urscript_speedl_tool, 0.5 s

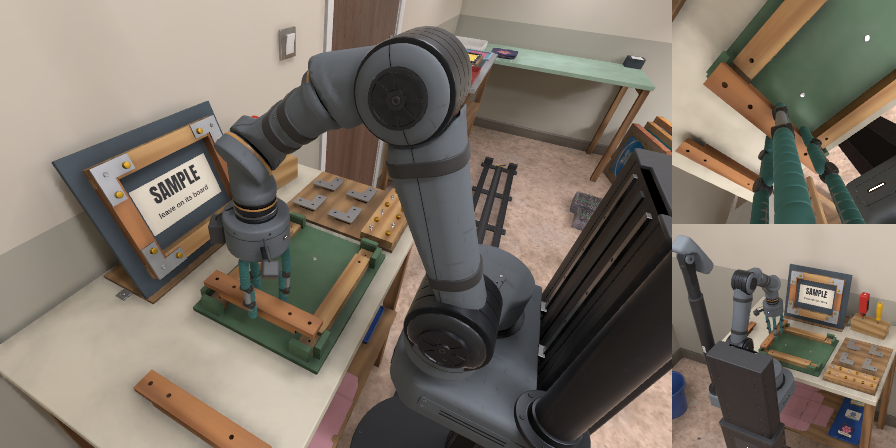R -99 519 429, 0 100 0, 45 0 89, 52. Base. Camera 582, 4 62 79, 100 -7 0

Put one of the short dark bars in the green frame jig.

speedl(in_tool([0.000, 0.000, 0.047, 0.00, 0.00, 0.00]), a=5)
rq_move(165)
set_base([0.000, 0.000, 0.000])
